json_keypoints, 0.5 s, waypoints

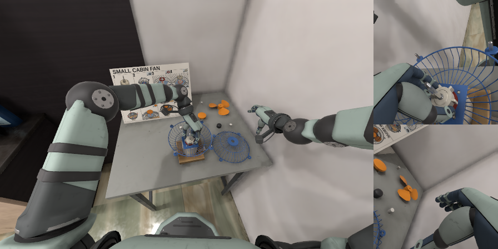R 502 -279 170, 39 -6 -92, 91 17 37, 81, tips 13 -10 103, 18 89 104, 3 89 105, -11 90 102. L 446 -8 107, -26 16 -95, 53 85 -1, 24, tips 13 -14 105, 12 -64 105, 5 -36 62, -8 -34 55. Base. Camera 134 0 559, 66 2 -75, 2 -100 0
{"right": {"points": [455.1, -271.4, 280.0, 455.6, -287.6, 150.8, 547.5, -270.9, 188.3], "thumb": [12.5, -10.3, 103.3], "index": [17.7, 89.0, 104.3], "middle": [3.3, 89.5, 105.3], "ring": [-10.5, 89.9, 102.2]}, "left": {"points": [477.3, -26.8, 221.4, 457.4, 10.7, 107.0, 434.1, -26.3, 107.3], "thumb": [12.9, -14.1, 104.6], "index": [12.5, -64.4, 105.5], "middle": [5.3, -36.5, 61.9], "ring": [-8.1, -34.2, 55.3]}, "base": [0.0, 0.0, 0.000]}

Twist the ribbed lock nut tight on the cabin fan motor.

{"right": {"points": [454.6, -271.1, 280.3, 455.1, -287.3, 151.2, 546.9, -270.6, 188.6]}, "left": {"points": [481.0, -16.9, 235.2, 451.4, 13.5, 121.0, 439.2, -27.3, 121.2], "thumb": [12.7, -14.0, 104.4], "index": [13.3, -64.1, 105.5], "middle": [5.3, -36.7, 61.4], "ring": [-8.2, -34.3, 54.9]}}
